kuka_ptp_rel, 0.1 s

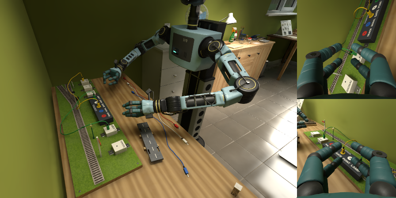R joints 31 52 -52 104 117 -3 19, 586 -106 155, 72 68 -10, 69 -71 16, 18, tips 19 -17 131, 19 17 131, -19 17 131, -19 -17 131. L joints 38 68 -57 103 120 -5 -14, 600 222 149, 78 -57 -26, -53 -38 -76, 18, tips 19 17 131, 19 -17 131, -19 -17 131, -19 17 131. Torso joints 680. Base. Camera 818 783 605, -43 -72 -55, -87 50 3

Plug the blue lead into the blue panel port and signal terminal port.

R: PTP_REL {A1 1.97, A2 1.78, A3 -0.49, A4 0.18, A5 -0.43, A6 -5.51, A7 0.58}
L: PTP_REL {A1 1.11, A2 2.45, A3 0.57, A4 -0.11, A5 -1.29, A6 -5.28, A7 -1.66}
L: GRIP(18.0)
